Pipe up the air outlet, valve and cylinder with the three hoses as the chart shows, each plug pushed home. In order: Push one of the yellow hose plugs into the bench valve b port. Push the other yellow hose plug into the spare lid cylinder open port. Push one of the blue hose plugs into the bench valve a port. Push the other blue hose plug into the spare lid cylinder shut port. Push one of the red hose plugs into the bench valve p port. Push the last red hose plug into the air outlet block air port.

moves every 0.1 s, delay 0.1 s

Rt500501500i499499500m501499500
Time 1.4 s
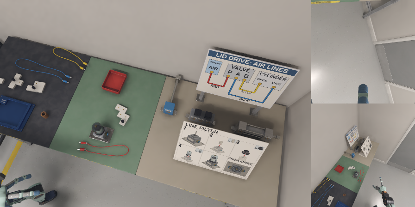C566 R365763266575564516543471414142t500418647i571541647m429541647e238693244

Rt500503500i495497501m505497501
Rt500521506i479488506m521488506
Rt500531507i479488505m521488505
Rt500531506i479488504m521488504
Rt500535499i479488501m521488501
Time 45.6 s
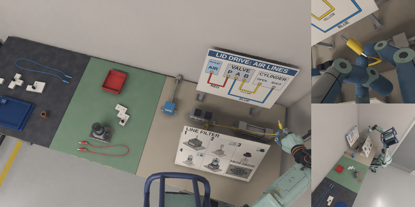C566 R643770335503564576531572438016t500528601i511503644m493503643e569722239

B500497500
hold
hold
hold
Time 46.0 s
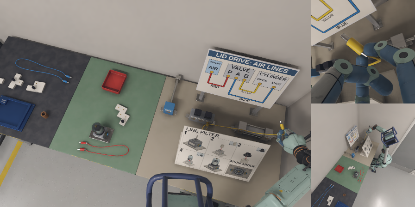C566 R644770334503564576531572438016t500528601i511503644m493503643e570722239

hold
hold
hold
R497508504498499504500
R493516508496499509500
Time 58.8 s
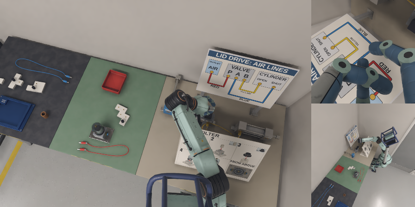C566 R564767361576564511442559556026t500528602i515509646m485508646e548738274

B500501500
B500502500
B500504500
R500500500 B500506500
B501508500
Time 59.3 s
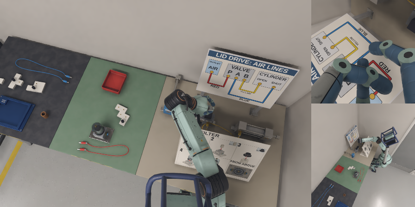C566 R563767362576564511442559556026t500528602i515509646m485508646e546738274

B501509500
B501510500
B500512500
B500514500
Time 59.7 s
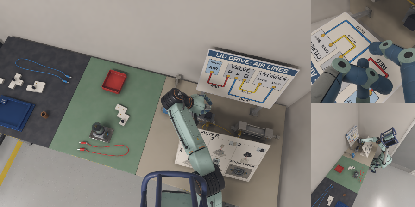C566 R560767363576564511442559556026t500528602i515509646m485508646e544738276

B501516500
B501517500
B501518500
B501519500
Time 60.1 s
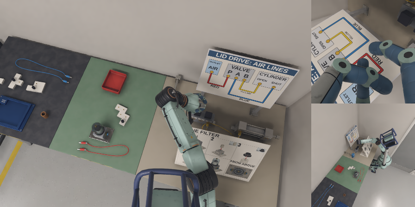C566 R554767365576564511442559556026t500528602i515509646m485508646e537738278

B502521500
B502523500
B501524500
B501525500
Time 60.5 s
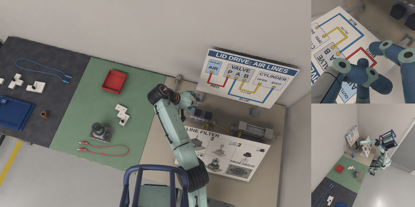C566 R544767369576564511442559556026t500528602i515509646m485508646e526738282

B502527500
B502528500
B502529500
B501530500
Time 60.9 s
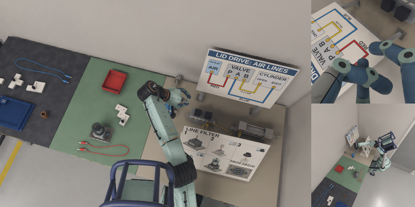C566 R534767372576564511442559556026t500528602i515509646m485508646e517738285

B501531500
B502532500
B502534500
B502534500
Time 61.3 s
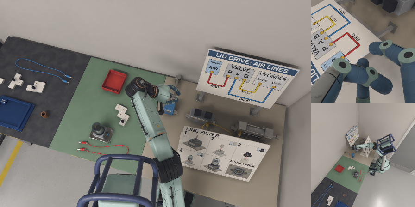C566 R521767377576564511442559556026t500528602i515509646m485508646e504738290

B502535500
B502536500
B502537499
B503537499
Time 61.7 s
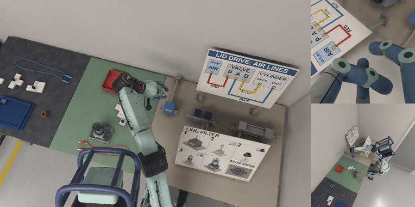C566 R504767383576564511442559556026t500528602i515509646m485508646e486738296

B503537500
B502539501
B502539500
B502540500
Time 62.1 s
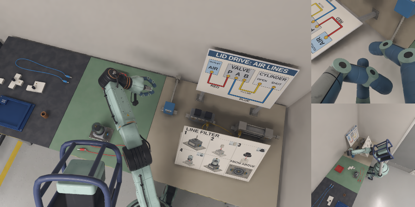C566 R491767388576565511442559556026t500528602i515509646m485508646e474738301

B502540500
B502540500
B503540500
B503540500
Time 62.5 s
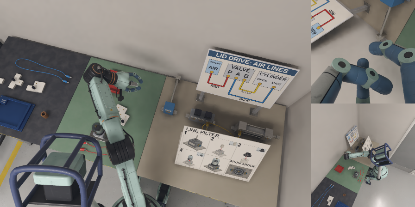C566 R472767395576564511442559556026t500528602i515509646m485508646e453738308

B502540500
B502540500
B502540500
B502541500
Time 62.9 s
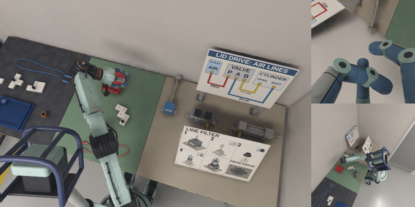C566 R457767400576564511442559556026t500528602i515509646m485508646e441738313

B503540499
B503540499
B502540500
B502539500
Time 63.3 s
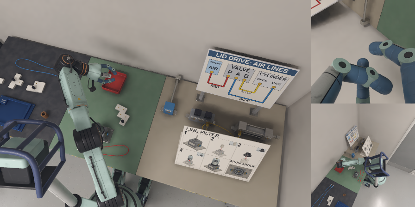C566 R441767406576564511442559556026t500528602i515509646m485508646e424738319

B502538500
B502538500
B502537500
B502537500
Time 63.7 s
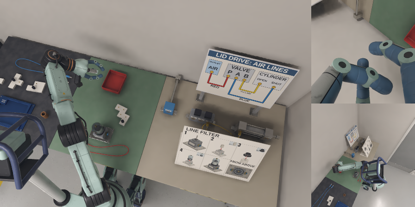C566 R422767413576564511442559556026t500528602i515509646m485508646e404738326

B502536500
B502536500
B502535500
B502533500
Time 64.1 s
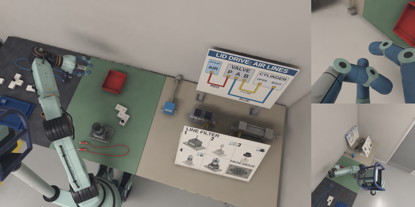C566 R409767418576564511442559556026t500528602i515509646m485508646e392738330

B502532500
B502532500
B502531500
B502530500
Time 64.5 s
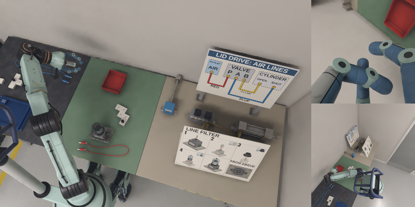C566 R394767423576564511442559556026t500528602i515509646m485508646e376738337

B502528500
B501527500
B501526500
B502525500
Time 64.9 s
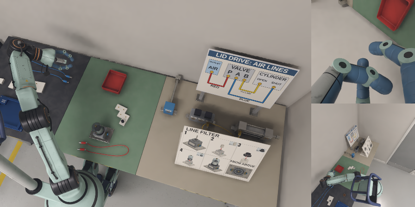C566 R382767427576564511442559556026t500528602i515509646m485508646e364738341

B502524500
B501522500
B501520500
B501519500
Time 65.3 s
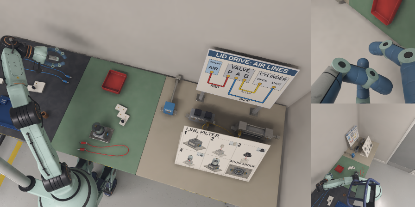C566 R373767431576564511442559556026t500528602i515509646m485508646e357738343

B501517500
B501516500
B501515500
B501513500
